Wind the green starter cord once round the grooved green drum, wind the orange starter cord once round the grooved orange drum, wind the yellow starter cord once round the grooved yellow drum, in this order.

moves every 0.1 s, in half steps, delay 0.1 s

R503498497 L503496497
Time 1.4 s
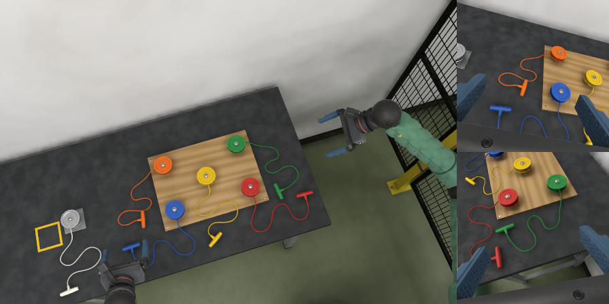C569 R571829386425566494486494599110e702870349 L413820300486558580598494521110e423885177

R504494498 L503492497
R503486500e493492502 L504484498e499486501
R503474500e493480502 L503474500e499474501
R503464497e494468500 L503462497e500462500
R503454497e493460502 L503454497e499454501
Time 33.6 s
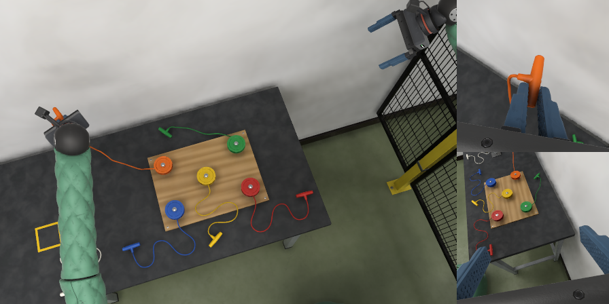C569 R599759425425566494486494599110e704801354 L373781393454567558578500562013e415777239

L592466571503500505500
L601470557503502503500e530492575
L607474551501504501500e531494570
L609480548501508501500e531498565
L615490548501514501500e532504563
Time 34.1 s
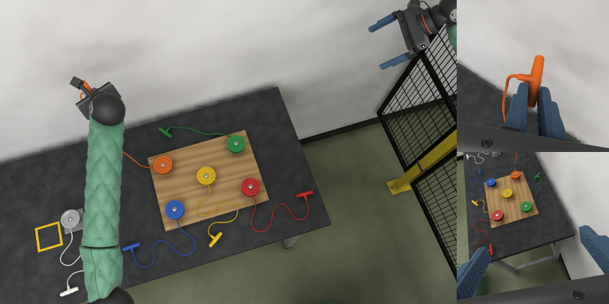C569 R599758425425566494486494599110e704801354 L398774409454565561580501560013e421775253

L616500544501518501500e528508556
L619508541500520500500e527510554
L617518534501520499500
L618524530501520499500
L616532523500518500500
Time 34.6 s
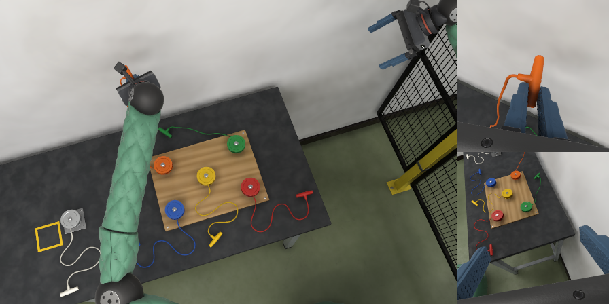C569 R599759425425566494486494599110e704801354 L424777419464564567588500547013e424776260

L614534518500516500500
L616538514500514500500
L616540514500512500500e528524544
L614540513500510500500e530520545
L611540513500508500500e533520548
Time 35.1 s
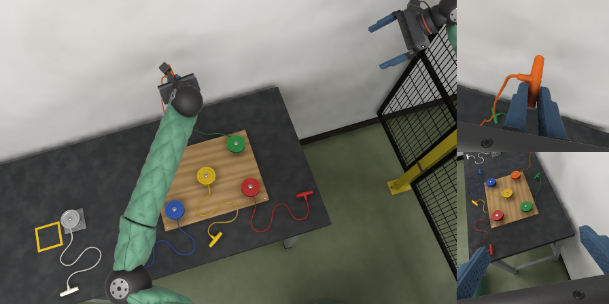C569 R599758425425566494486494599110e704801354 L456789424473564572594501535013e429782268

L613540511500506500500
L614540510500506500500
L612542506499504499500
L612542500499504499500
L609544495
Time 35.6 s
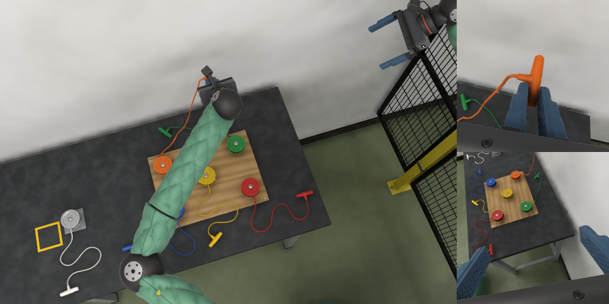C569 R599759425425566494486494599110e704801354 L482799427476565572595500531013e435786276

L604548488500502500500e538528542
L602552478499502499500e535530536
L593552467e530532529
L581550460496502499500e525534523
L564540458e521526519
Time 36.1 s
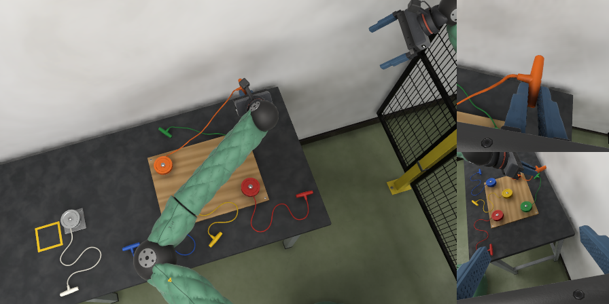C569 R599759425425566494486494599110e704801354 L510814421478566572596500530013e443794284

L538524469
hold
hold
hold
hold
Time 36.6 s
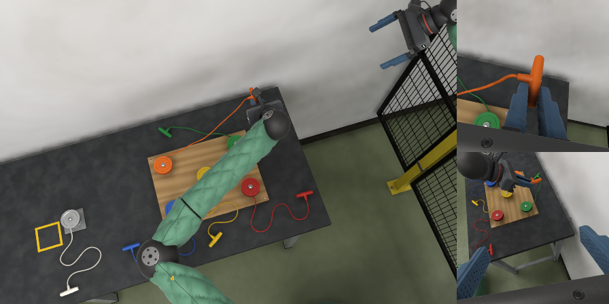C569 R599759425425566494486494599110e704801354 L515817418478567571596500529013e443796284

hold
hold
L496498496
hold
hold
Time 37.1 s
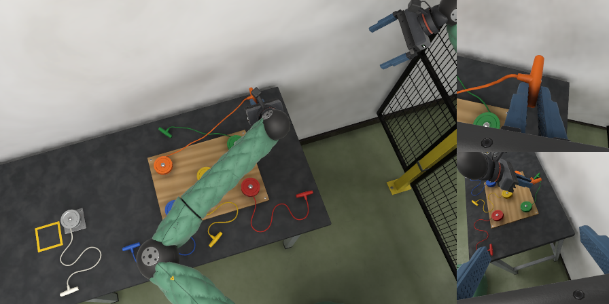C569 R599759425425566494486494599110e704801354 L515817418478567571596500529013e443796284

L498496496
hold
hold
L502498494
L517508472
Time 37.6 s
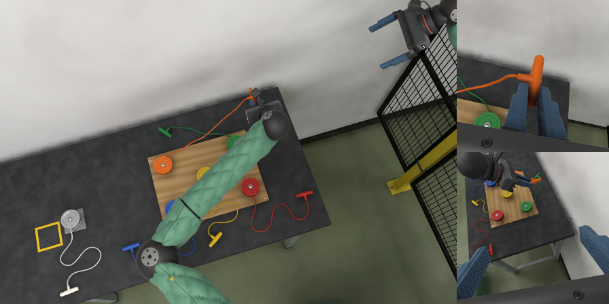C569 R599759425425566494486494599110e704801354 L515817417478567571596500529013e443796284

L532518446499500499500
L539522420
L534516404497500500500e486514480
L523512389496500499500
L515506380496498499500
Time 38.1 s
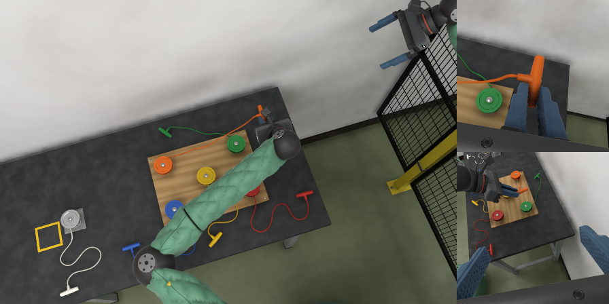C569 R599758425425566494486494599110e704801354 L523822397478568570596500529013e438799278

L502504379496496499500
R497498497 L491502377496496499500e464504447
L478500379496496499500e461500439
L469496382496494499500e458494433
L456490387496494499500
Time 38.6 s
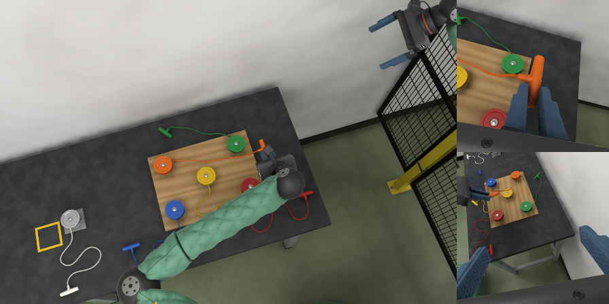C569 R599759425425566494486494599110e704801354 L520823367477570568595500532013e428799262

L443486389496492499500
L431480399496492499500
L422478407496490499500
L411476416496488499500e455472388
L403478422497488500500e459468381
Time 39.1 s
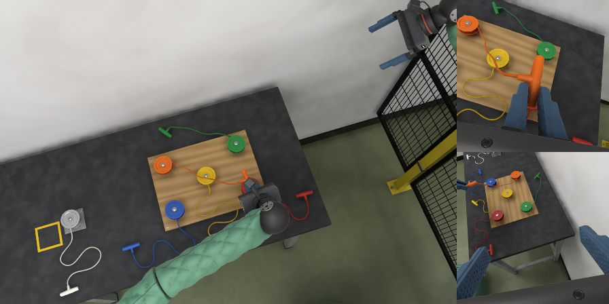C569 R599759425425566494486494599110e704801354 L503819342472572564592500540013e415794235

L401478431499488499500e466468379
L398486434499486499500e474470381
L395490437500484500500
L394498441499484501500
L392502447499486501500
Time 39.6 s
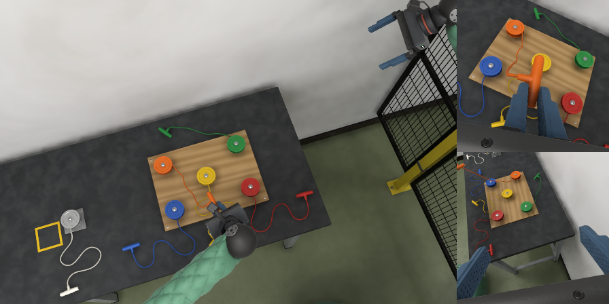C569 R599758425425566494486494599110e704801354 L478816327466573560587500550013e409787208

L391504454500486500500
L389506463501486501500
L383506472501484501500
L380506482501486501500
L383506493501488501500
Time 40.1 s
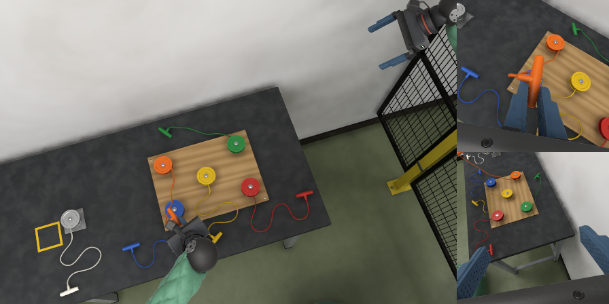C569 R599758425425566494486494599110e704801354 L449818317458572555580500560013e409780179

L381504505503490503500
L382504516503490503500
L385504527503490503500
L389502535502492504500
L395502546503494505500
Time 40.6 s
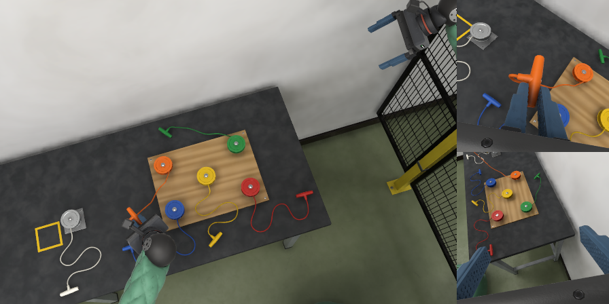C569 R599759425425566494486494599110e704801354 L418820321453571552574500567013e411777169

L400504556504496504500
L408504565504496504500e488520564
L411502574
L420500584504500504500
L429504589504500504500
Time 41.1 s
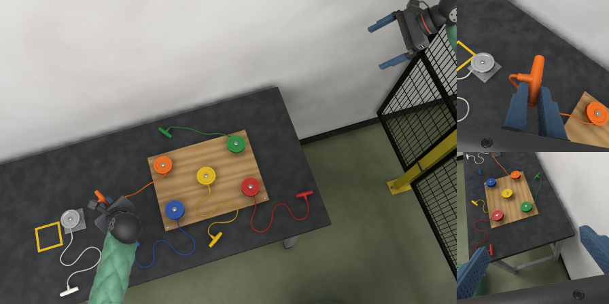C569 R599759425425566494486494599110e704801354 L392822337449569552572500569013e409780180

L437504599503502505500
L447504605503502505500
L457504612504504504500e506530626
L470502612504504504500
L483498619504506504500
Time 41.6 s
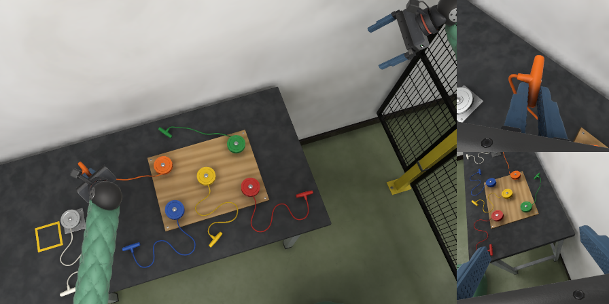C569 R598759425425566494486494599110e704801354 L376825363449566555573500568013e409787203

L498500621503506503500
L517496619501506501500
L537490618501506501500e535514635
L562482605501508501500
L585478591501510501500
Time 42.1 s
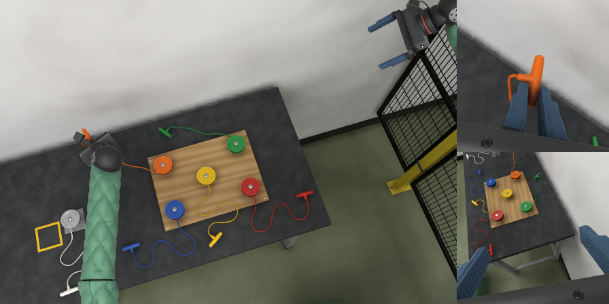C569 R599759425425566494486494599110e704801354 L377825393451565558577500564013e414792231

L602482574500510500500
L613488562499512499500
L615496554497518497500
L616502549494524498500e529508563
L618506545493528496500e529504563
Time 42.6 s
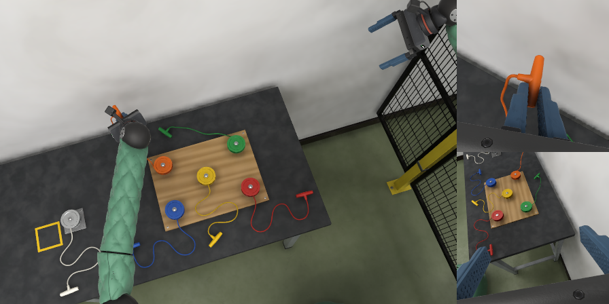C569 R599759425425566494486494599110e704801354 L406824412461567563585500552013e421793250

L623508542490528494500e532506563
L625510533488526492500e534510565
L625512525488524495500e534510562
L622512519488520495500e535510560
L624514516490514496500e538512563
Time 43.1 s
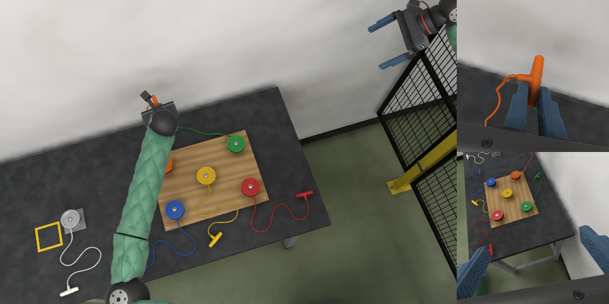C569 R599759425425566494486494599110e704801354 L434827420477574564594500534013e425794258

L620518515491508498500e539516559
L616526514494506498500e541518560
R503496497 L605544518
L591566521
L578584526
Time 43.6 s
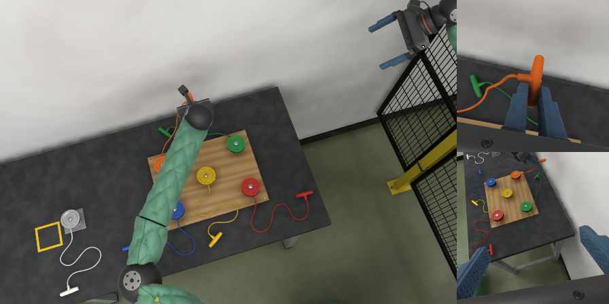C569 R599759425425566494486494599110e704801354 L463836425482578561596500528013e432796269

L571592531
L563598532
L554596529
L545596524500502500500
L534592516e551544539
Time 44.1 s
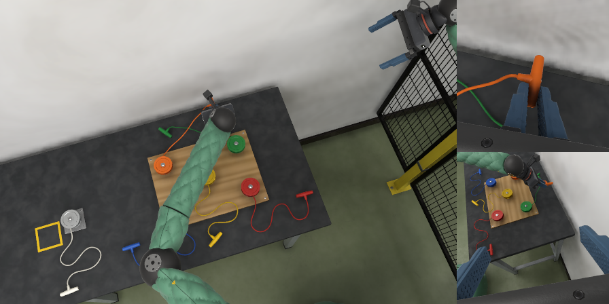C569 R599759425425566494486494599110e704801354 L480863434483578560596500528013e445811281

L519586506
L505572497
L494560489
L488546487500500500500
L488534487
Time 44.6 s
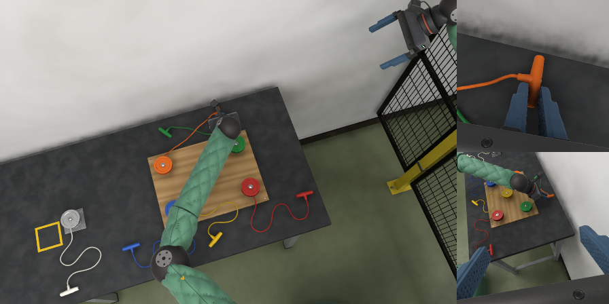C569 R599759425425566494486494599110e705801354 L482881434483578560596500527013e449817282

L494522492
L498510496
hold
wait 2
L500496497500500500521
hold
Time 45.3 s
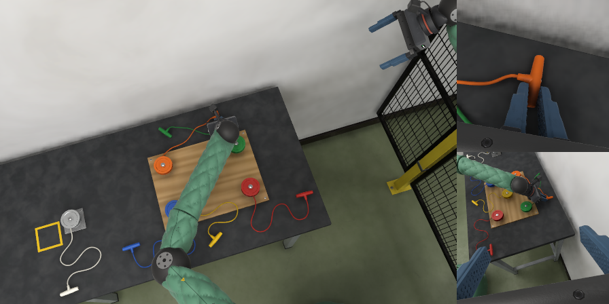C569 R599759425425566494486494599110e704801354 L481885433483578560596500527013e449820281

hold
hold
hold
hold
L498482493
L499452486
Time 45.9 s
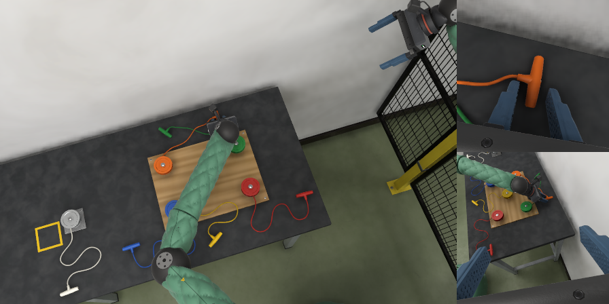C569 R599759425425566494486494599110e704801354 L481885433483578560596500527034e449820281

L497426468
L495418442500504500500e461466471
L491422420500510500500
L490434403500516500500
R497496497 L490450390501522499500
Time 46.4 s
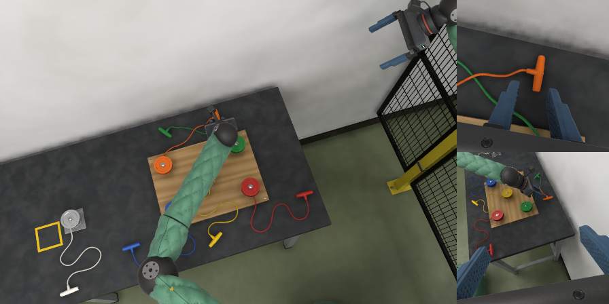C569 R599759425425566494486494599110e705801354 L480870423484578561597500525034e439813273

L491464386501524499500
L490472382501528499500e443476404
R501498499 L493480381500530500500e449476404
L493484381501532499500e454474404
L495490378501532499500e458476399
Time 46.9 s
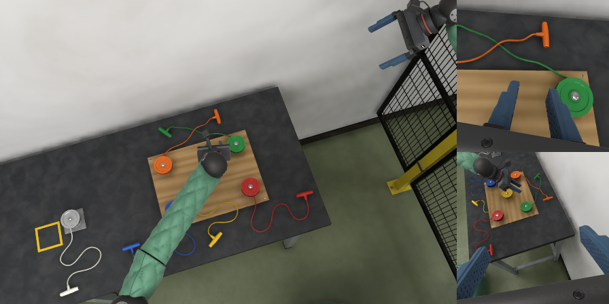C569 R599758425425566494486494599110e704801354 L478860391500577564600500500034e419804240

L494492380501534499500e464474399
L495498378501534499500e470474398
L494500377501534499500e474470397
L495504376501534499500
L495508376501534499500
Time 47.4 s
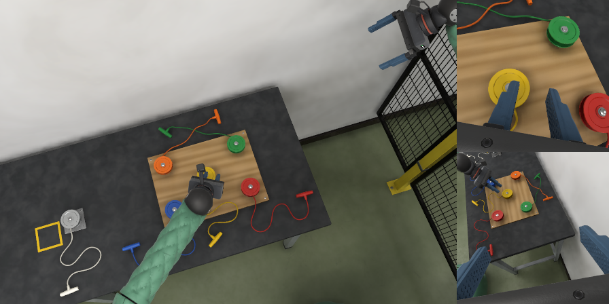C569 R599758425425566494486494599110e704801354 L476859364517576563597500475034e412798216

L495512378500534500500
L494514377500532500500
L495518378501530499500
L493522381501526499500
L494528386501524499500
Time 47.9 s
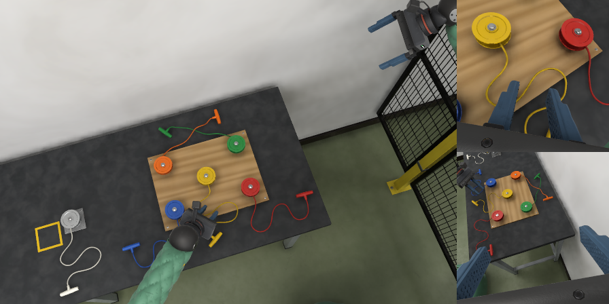C569 R599758425425566494486494599110e704801354 L474864329535575556585500447034e409787182

L494532398501520499500
L495534415500514500500
L498528445500510500500
L501514474
L501502493
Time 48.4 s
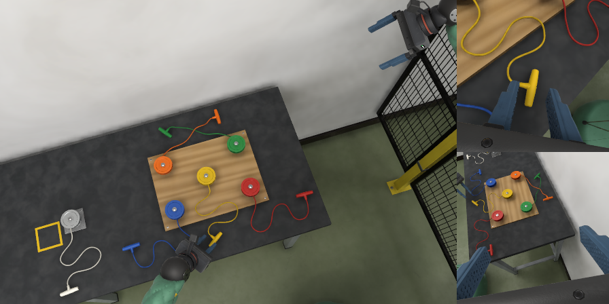C569 R599758425425566494486494599110e704801354 L473871309542574552577500436034e411782170

hold
hold
hold
hold
L506496500
